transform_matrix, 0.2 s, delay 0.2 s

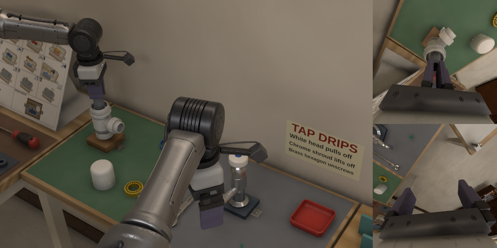R 603 -150 307, 0 0 -100, 0 -100 0, 94. L 498 470 174, 0 0 -100, -38 -93 0, 10. Base. Camera 417 -824 1003, 19 77 -60, 96 -29 -6
right matrix: 1.000 0.000 0.001 0.603 0.000 -1.000 0.001 -0.150 0.001 -0.001 -1.000 0.307; gripper: 0.094
left matrix: 0.926 -0.379 0.004 0.498 -0.379 -0.926 0.000 0.470 0.003 -0.002 -1.000 0.174; gripper: 0.010
base: 0.000 0.000 0.000

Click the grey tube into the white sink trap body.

right matrix: 1.000 0.000 0.000 0.603 0.000 -1.000 0.000 -0.151 0.000 0.000 -1.000 0.307
left matrix: 0.926 -0.378 0.003 0.497 -0.379 -0.926 0.003 0.470 0.002 -0.004 -1.000 0.177
